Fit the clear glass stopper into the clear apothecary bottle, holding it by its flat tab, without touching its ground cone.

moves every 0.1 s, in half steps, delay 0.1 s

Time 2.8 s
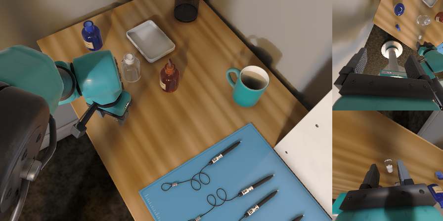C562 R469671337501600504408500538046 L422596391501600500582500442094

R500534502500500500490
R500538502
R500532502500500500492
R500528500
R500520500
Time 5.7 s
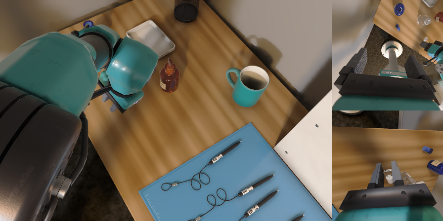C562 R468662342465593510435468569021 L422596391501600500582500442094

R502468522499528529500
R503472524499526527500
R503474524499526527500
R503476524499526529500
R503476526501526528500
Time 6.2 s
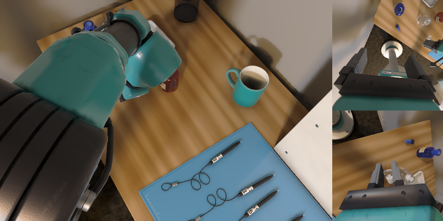C562 R468653349444580522468455583021 L422596391501600500582500442094

R505478526501526528500
R505480526499526527500
R505482527499526527500
R503484528499528529500
R505486527501528528500
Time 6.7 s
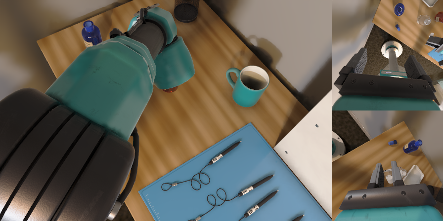C562 R470647356433564538503451587021 L422596391501600500582500442094

R507488527501526526500
R507488527499526527500
R505490527499526529500
R505492527501526528500
R507492525501526526500
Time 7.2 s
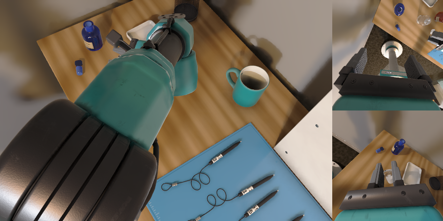C562 R471644364430545556537457582021 L422596391501600500582500442094

R507494525499528527500
R507498525499528527500
R507500523501526526500
R506498521501526528500
R506500521499526529500
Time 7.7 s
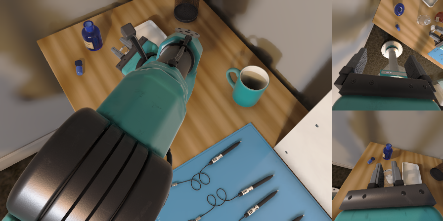C562 R473643371437528573566470569021 L422596391501600500582500442094

R508502521499526527500
R507504517501528526500
R507506515501526526500
R507506515499524527500
R504506511500522522500
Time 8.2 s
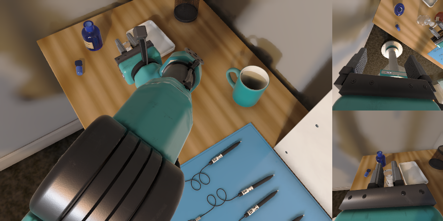C562 R475644376452514587587490549021 L422596391501600500582500442094

R503506507501518516500
R503508507500512510500
R501506504499506506500
hold
hold
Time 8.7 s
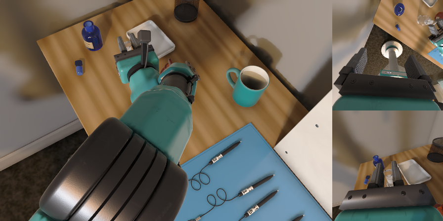C562 R476645378462509592592501538021 L422596391501600500582500442094

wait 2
R502500500
R502504500
R502508498
R500510498
R500510500
R500512500
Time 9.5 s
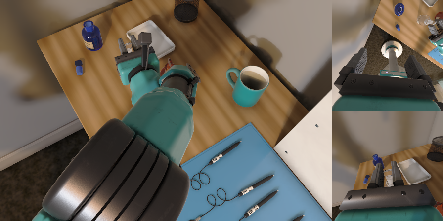C562 R476646378462509592592501538021 L422596391501600500582500442094

R500512500
R498512500
R498512500
R500512500
R500510500
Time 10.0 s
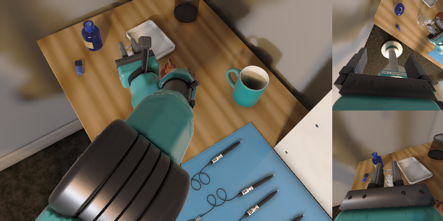C562 R476650378462509592592501538021 L422596391501600500582500442094

R500510500
R500510500
R500508500
R500506500
R500502500
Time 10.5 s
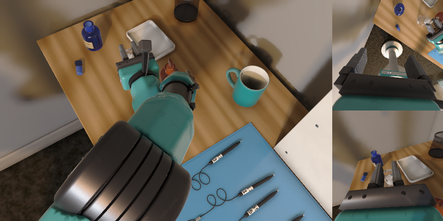C562 R476653378462508592592501538021 L422596391501600500582500442094

R500496500500500500500
R500492500
R500492500
hold
R500498500
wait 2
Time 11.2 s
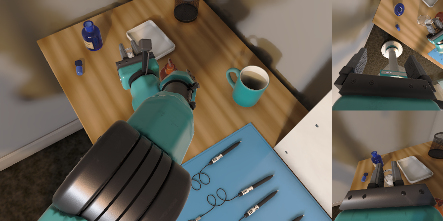C562 R476651378462508592592501538021 L422596391501600500582500442094

R500502500
R500504500500500500519
R500504500
R500502500
hold
hold
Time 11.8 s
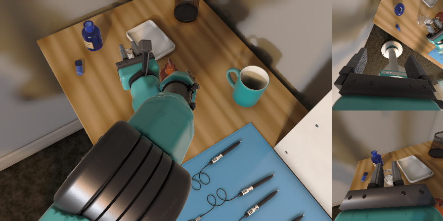C562 R476652378462508592592501538022 L422596391501600500582500442094

hold
hold
hold
R500500500500500500520
R506484487
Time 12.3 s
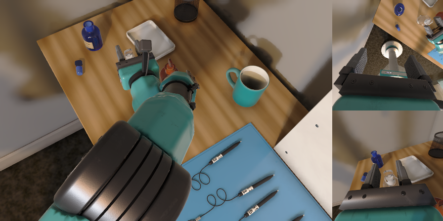C562 R476652378462508592592501538044 L422596391501600500582500442094

R514462467500500500540
R523446451500500500536
R525442440
R526442436
R525446438
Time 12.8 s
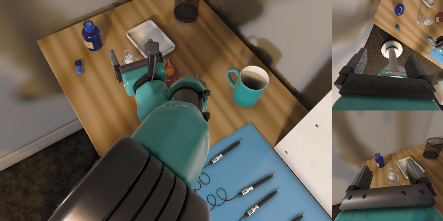C562 R481640366462508592592501538089 L422596391501600500582500442094

R517466460
R507486484
hold
R500500500
hold
